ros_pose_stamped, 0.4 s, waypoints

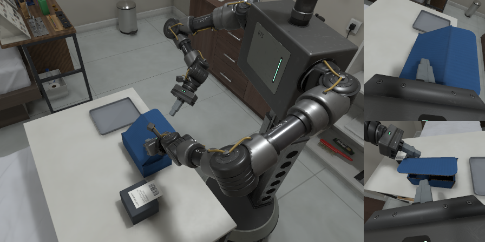R 433 -124 186, 69 46 -55, 55 -83 0, 0. L 564 -20 152, 30 -71 -64, -92 -39 -1, 0. Base. Camera 680 673 1014, -24 -65 -72, -95 30 5
right_pose: {position: {x: 0.4325, y: -0.1241, z: 0.1858}, orientation: {x: -0.844, y: -0.256, z: -0.452, w: 0.137}}
right_gripper: {position: 0.0000}
left_pose: {position: {x: 0.5640, y: -0.0196, z: 0.1519}, orientation: {x: 0.754, y: -0.502, z: 0.355, w: 0.232}}
left_gripper: {position: 0.0000}
base: {forward: 0.0000, left: 0.0000, turn_left: 0.000}

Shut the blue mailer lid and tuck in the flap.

right_pose: {position: {x: 0.4327, y: -0.1024, z: 0.1919}, orientation: {x: -0.846, y: -0.281, z: -0.431, w: 0.143}}
left_pose: {position: {x: 0.5641, y: -0.0191, z: 0.1503}, orientation: {x: 0.755, y: -0.502, z: 0.353, w: 0.232}}
